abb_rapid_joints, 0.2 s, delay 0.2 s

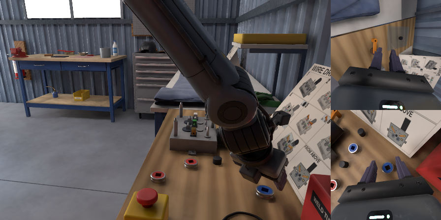R joints 26 48 -75 67 -13 12 -140, 451 -287 48, 41 52 -75, 78 -62 0, 53. L joints -2 62 -72 118 36 -45 -57, 305 273 157, 62 0 -79, 74 -35 58, 24. Torso joints 714. Base. Camera 291 -775 359, -15 94 -31, 99 16 0
T_ROB_R: MoveAbsJ [26.1,48.0,-75.2,67.0,-12.8,11.8,-140.1], vmax, fine, tool0;
T_ROB_R: g_MoveTo 53.0;
T_ROB_L: MoveAbsJ [-2.3,61.6,-72.1,117.9,35.7,-45.2,-56.9], vmax, fine, tool0;
T_ROB_L: g_MoveTo 23.9;
Set_torso [714.0];
Set_base [0.0,0.0,0.0];

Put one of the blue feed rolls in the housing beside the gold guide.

T_ROB_R: MoveAbsJ [26.1,47.0,-75.4,65.3,-12.5,12.3,-140.5], vmax, fine, tool0;
T_ROB_L: MoveAbsJ [-2.3,61.7,-72.1,117.9,35.6,-45.2,-56.9], vmax, fine, tool0;
Set_base [0.1,0.0,0.0];
